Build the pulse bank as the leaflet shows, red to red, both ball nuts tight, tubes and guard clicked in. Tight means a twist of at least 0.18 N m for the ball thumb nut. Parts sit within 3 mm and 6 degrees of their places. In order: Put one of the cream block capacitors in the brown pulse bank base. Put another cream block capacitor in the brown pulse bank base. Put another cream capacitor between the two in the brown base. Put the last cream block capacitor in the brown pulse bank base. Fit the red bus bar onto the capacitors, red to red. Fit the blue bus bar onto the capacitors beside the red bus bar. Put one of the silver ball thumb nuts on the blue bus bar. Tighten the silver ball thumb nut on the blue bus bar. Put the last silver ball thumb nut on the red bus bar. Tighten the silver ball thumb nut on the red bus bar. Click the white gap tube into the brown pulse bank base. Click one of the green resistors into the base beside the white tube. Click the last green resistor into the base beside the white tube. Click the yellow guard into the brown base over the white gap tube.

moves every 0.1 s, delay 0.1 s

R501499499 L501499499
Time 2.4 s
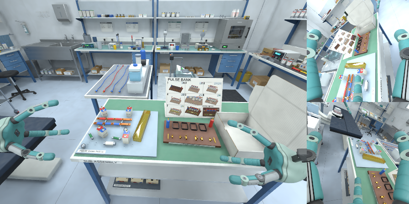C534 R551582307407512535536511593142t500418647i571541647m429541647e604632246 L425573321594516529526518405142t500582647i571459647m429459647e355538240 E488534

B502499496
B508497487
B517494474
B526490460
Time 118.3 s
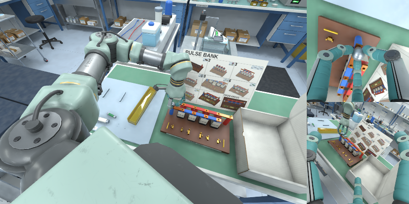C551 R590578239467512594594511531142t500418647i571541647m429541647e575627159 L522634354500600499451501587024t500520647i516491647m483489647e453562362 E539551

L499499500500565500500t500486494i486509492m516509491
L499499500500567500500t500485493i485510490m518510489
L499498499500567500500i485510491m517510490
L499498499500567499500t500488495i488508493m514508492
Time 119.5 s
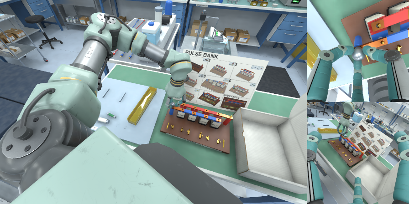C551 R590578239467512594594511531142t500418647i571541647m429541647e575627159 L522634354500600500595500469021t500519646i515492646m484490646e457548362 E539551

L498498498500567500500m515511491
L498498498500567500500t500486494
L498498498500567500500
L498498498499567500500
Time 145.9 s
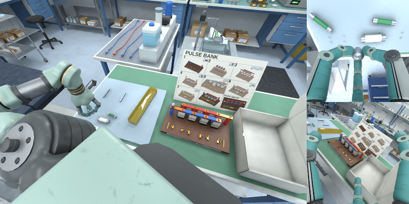C551 R590579240467512594594511531142t500418647i571541647m429541647e575627159 L421637347499600501598501520021t500518646i515491646m483490646e372574297 E539551

L568490496500466499500i485509492e528487563
L561491496500467499500
L555491497500469499500
L552492497500469499500
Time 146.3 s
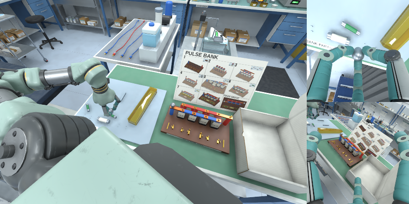C551 R590579240467512594594511531142t500418647i571541647m429541647e575627159 L446633345499600500582501558021t500518646i515491646m483491645e381567320 E539551

Re501500500 L553493497500468499500e552449559
L557494496500466499500e560463555
L563495495500464499500e567481551
Re501500500 L566495495500462499500e568494544
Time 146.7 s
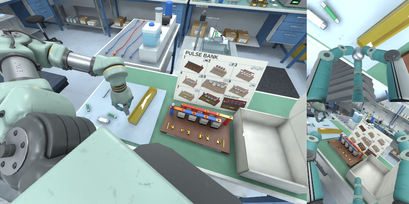C551 R590579240467512594594511531142t500418647i571541647m429541647e575627159 L465631344499600501553500585021t500518646i515491646m483491645e399550342 E539551

L567495495500461498500
L565496495500461498500
L564495496500461499500
L564495496500461499500
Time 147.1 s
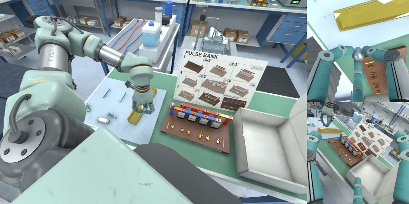C551 R590579239467512594594511531142t500418647i571541647m429541647e575627159 L489630342499600500509500600021t500518646i515491646m483491645e424548356 E539551

L565496496501461499500
L565496496501462499500
L566497496500462499500e566508505
L567497496500462500500e566508501
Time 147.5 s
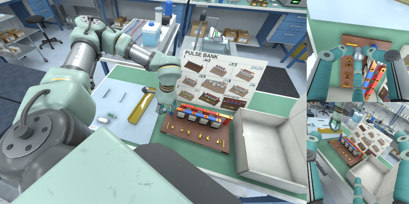C551 R590579239467512594594511531142t500418647i571541647m429541647e575627159 L513629341499600500462499592021t500518646i515491646m483491645e449551362 E539551

L569497496500461500500e568509496
L571497496501462499500e568511490
L572498496501462499500e568510486
L573498496501463499500
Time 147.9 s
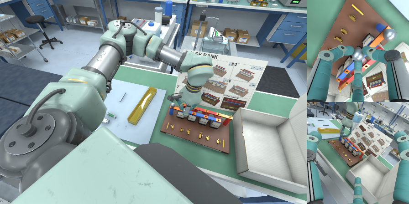C551 R590579239467512594594511531142t500418647i571541647m429541647e574627159 L538628339499600500423499564021t500518646i515491646m483491645e473554360 E539551

L574498496501465499500
L573500496501467499500
L572499496501470499500
L566500497500474499500
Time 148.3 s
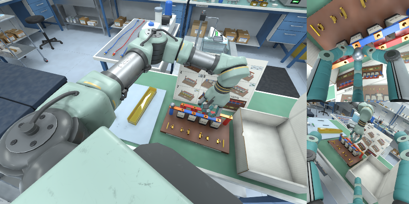C551 R590579239467512594594511531142t500418647i571541647m429541647e574627159 L565628338499600500403499524021t500518646i515491646m483491645e498557352 E539551

L558500497500479499500
L546501498501484499500
L535502499501489499500
L521502501501494499500
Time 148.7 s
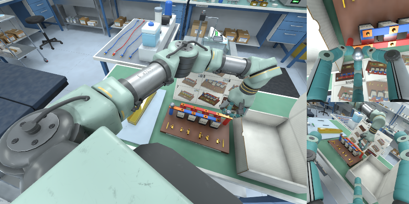C551 R590579239467512594594511531142t500418647i571541647m429541647e574627159 L587629336498600499400498496021t500518646i515491646m483491645e518560338 E539551

Lt500489495i488507494m512509494
L500499501501499499500t500491497i491506496m509507496
hold
Lt500491496m509507495
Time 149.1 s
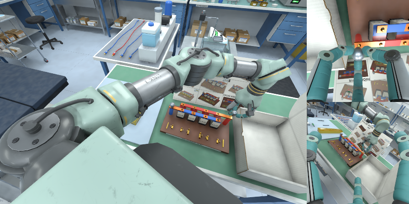C551 R589579239467512594594511531142t500418647i571541647m429541647e574627159 L593630337499600500401499490021t500518646i515491646m483491646e523561332 E539551

hold
hold
L497499500500501499500
L496501500
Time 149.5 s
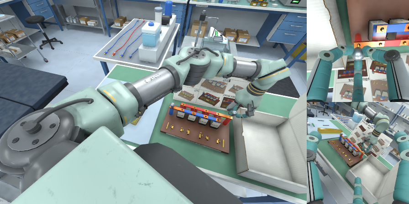C551 R590579239467512594594511531142t500418647i571541647m429541647e574627159 L593630337499600500401499490021t500519646i515491646m483491646e523561332 E539551

L496504500500500499500
L497505499
L498504500
L498504500
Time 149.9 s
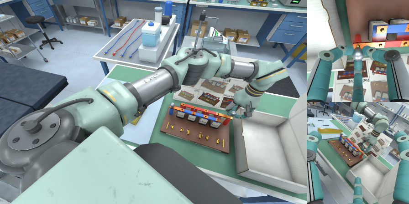C551 R590579239467512594594511531142t500418647i571541647m429541647e574627159 L593631337500600500400500490021t500519646i515491646m483491646e522562333 E539551

L498504499
L498504499
L498504500
hold
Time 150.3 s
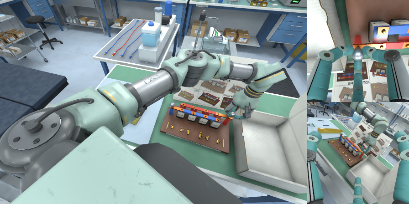C551 R590579239467512594594511531142t500418647i571541647m429541647e574627159 L592633337500600500401500490021t500519646i515491646m483491646e522563333 E539551

hold
Li489507495m510508495
Li490506495m509507495
hold
L498499500500502500500i490507495m510508495
L498499500500519500500
